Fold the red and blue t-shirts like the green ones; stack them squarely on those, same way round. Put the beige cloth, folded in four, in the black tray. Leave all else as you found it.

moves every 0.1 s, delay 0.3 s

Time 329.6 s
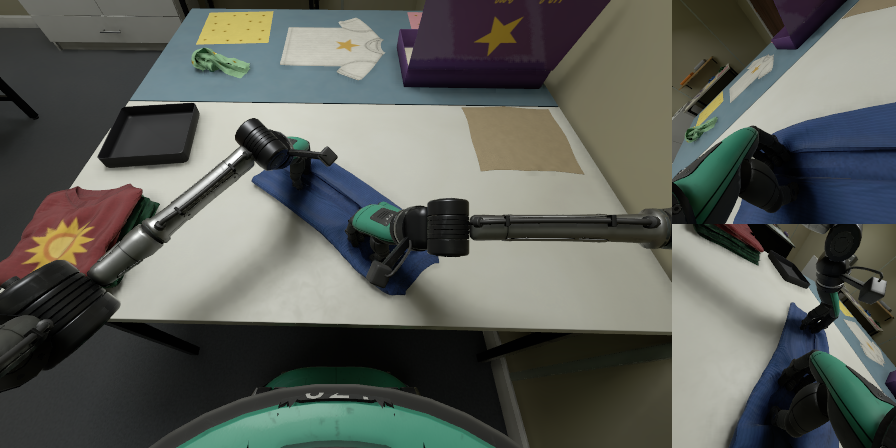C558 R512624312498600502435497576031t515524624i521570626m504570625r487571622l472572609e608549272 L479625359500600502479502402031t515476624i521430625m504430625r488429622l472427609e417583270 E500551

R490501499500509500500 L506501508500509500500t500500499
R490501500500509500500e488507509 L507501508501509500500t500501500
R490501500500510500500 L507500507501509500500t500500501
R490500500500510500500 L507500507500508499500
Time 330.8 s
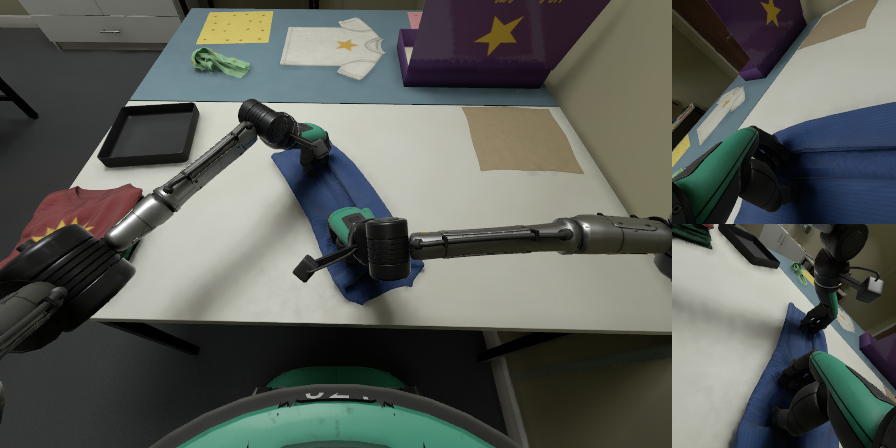C558 R501623312499600503467497594031t515524625i521570626m504570625r487571622l472572609e594559280 L487625368502600503444503417031t515476625i521430625m504430625r488429622l472427609e422577279 E500551

R492501502500508500500m499500501 L507500504500507499500
R492501502500507500500e486504506 L506500503500507499500
R492501503500507500500t501500499 L506500503501507500500
R492501503500507500500 L507500503500507500500
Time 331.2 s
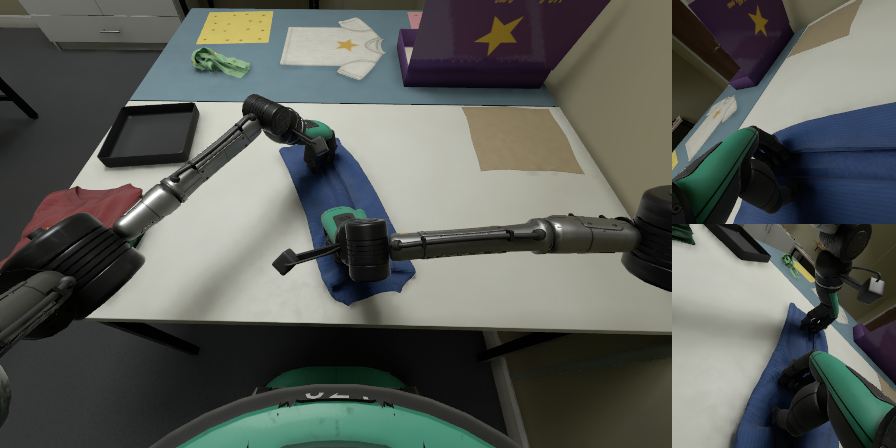C558 R497623312499600503478497597031t515524625i521570626m505570625r487571622l472572609e588562282 L490625370501600502436503424031t515476624i521430625m504430625r488429622l472427609e425575282 E500551

R493501502500507500500 L506500503500507500500
R493501502500506500500t502499500 L506500503500506500500t501500501
R494501503501506500500m500501500 L506500502500506500500
R494501503500506500500 L506500502500506500500
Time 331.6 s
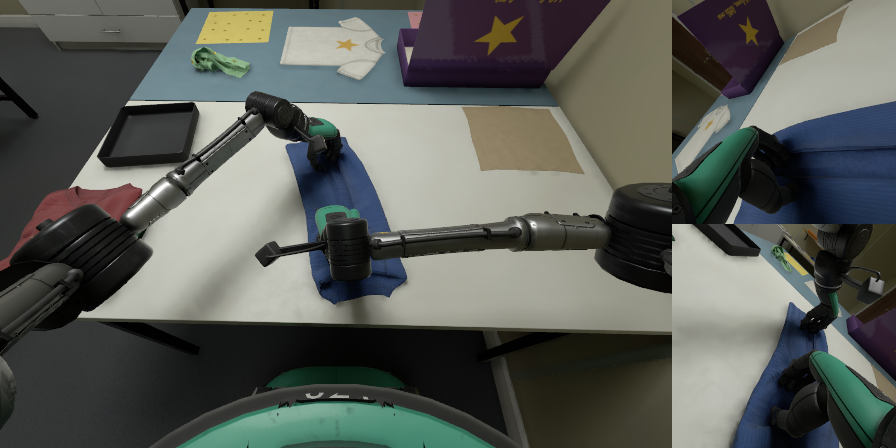C558 R494623313500600503487497599031t515524624i521570626m504570626r487571622l472572609e583564284 L493625371502600502428503430031t515476624i521430625m504430625r488429622l472427609e428574284 E500551

R494501502500506500500 L505501502500505500500
R494501503500505500500m500501500 L505501502500505500500
R494501502500505500500t500500501 L505500502500505500500
R495501503500505500500m501501500 L505500501500505499500
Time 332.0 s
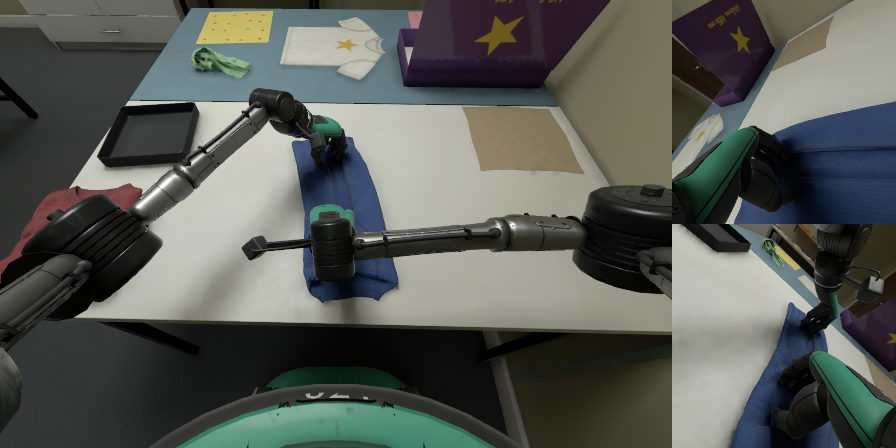C558 R492623314500600503496497600031t516523624i521570626m504570625r487571622l472572609e579566285 L495625372502600502422503437031t515477625i521430625m504430625r488429622l472427609e431572286 E500551

R495501503500505500500 L504501501500504499500
R496501503500504500500 L504501501500504500500t500499499
R496501502500504500500t501501500 L504501501500504500500
hold
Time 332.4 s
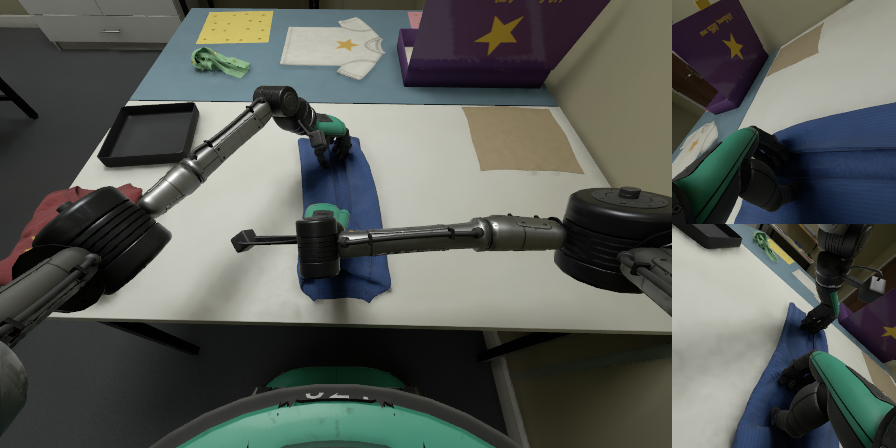C558 R489623315500600503504497600032t515523625i521570626m504570625r487571622l472572609e574568286 L497625372503600501418503443031t515476625i521430625m504430625r488429622l472427609e434571287 E500551

hold
Rm499500500
hold
hold
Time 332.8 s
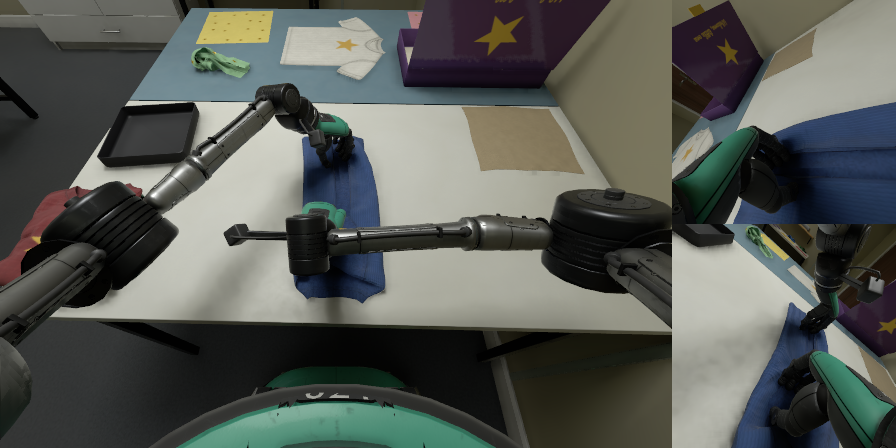C558 R488623316500600503508497600031t515524625i521570626m505570625r487571622l472572609e572569286 L498625373503600501415503447031t515476624i521430625m504430625r488429622l472427609e436570288 E500551

Lt499500500
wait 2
Lt500501501
hold
R501495501500499500500 L500498500
R502488502500497500500e505491503 L499495500
R504482503501496500500e508488504 L499493501500499500500
R505480503501496500500 L500491501
R506482503500495500500t499500500 L500491500500499500500
R507485506500493500500 L499490500501499500500
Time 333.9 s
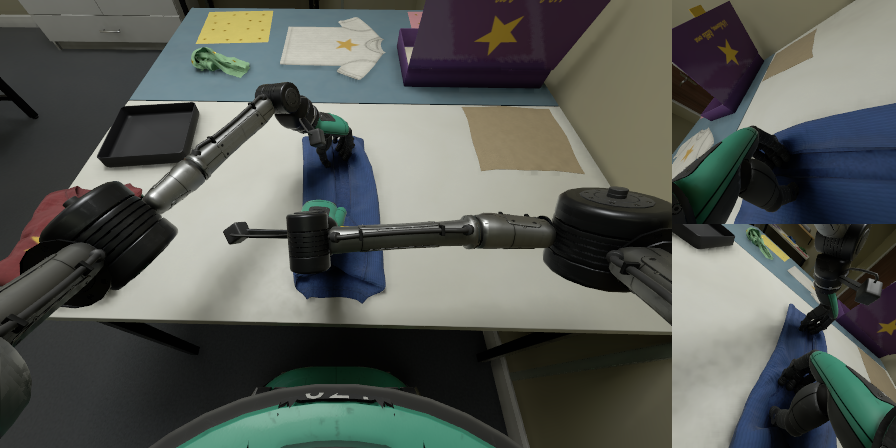C558 R488621316500600503507497600031t516524625i521570626m504570625r487571622l472572609e573568286 L498624372503600501415503447031t515476625i521430625m504430625r488429622l472427609e436570288 E500551

R509488508500492500500 L498490500500498500500
R512490511500491500500 L498491500
R515490515500489500500 L498491501500498500500
R518491518500488500500 L498492501
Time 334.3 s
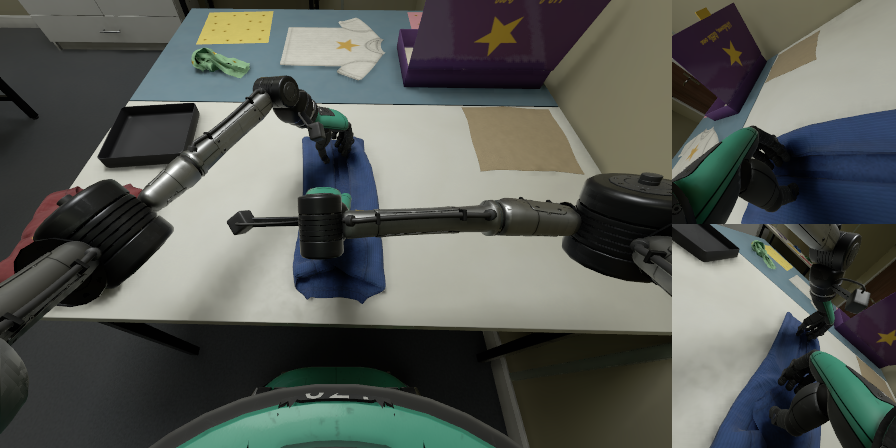C558 R491615318500600503499497600031t515524625i521570626m504570625r487571622l472572609e577563287 L498621373503600502416503445032t515477625i521430625m504430625r488429622l472427609e435569288 E500551

R520491522500488500500 L497493502500498500500
R521492525499488500500 L495495502500496500500
R522493529500488500500e522482494 L493496503500495500500
R521494530500487500500 L491496504500495500500
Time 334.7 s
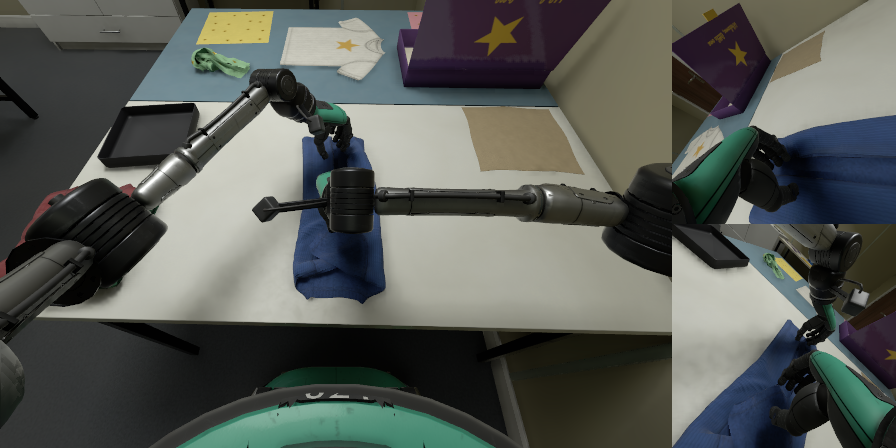C558 R497610324499600503483497598031t515524625i521570626m504570625r487571622l472572609e589557285 L497617373503600502418503443032t515477625i521430625m504430625r488429622l472427609e433569288 E500551

R519496531500487500500 L489496506500496500500
R517497532500487500500 L488496507500496500500
R514499532500489500500 L487496507500495500500
R511499531500491500500 L487496508500495500500e494494502
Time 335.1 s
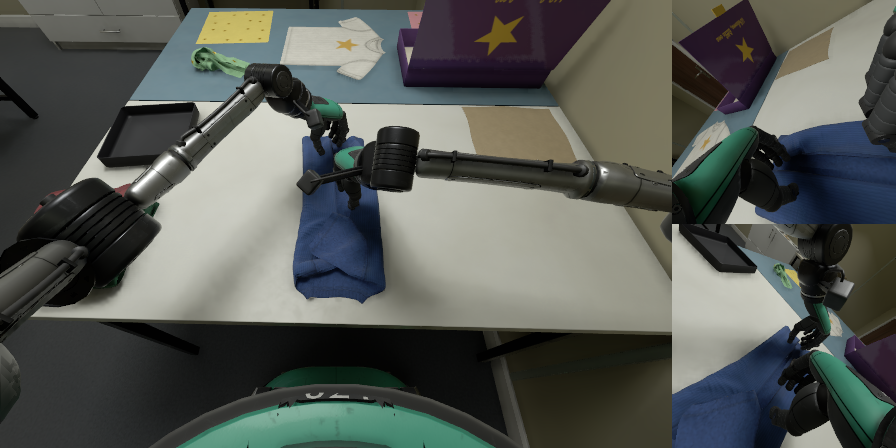C558 R505608334499600503468497595031t515524625i521570626m504570625r487571622l472572609e595552283 L495615374503600502421503439032t515477625i521430625m504430625r488429622l472427609e431569288 E500551

R508500531500493500500 L487497508500495500500
R507502532500495500500 L487498509500495500500
R506503533501496500500 L489499508500495500500
R506504534501496500500 L491498508500496500500
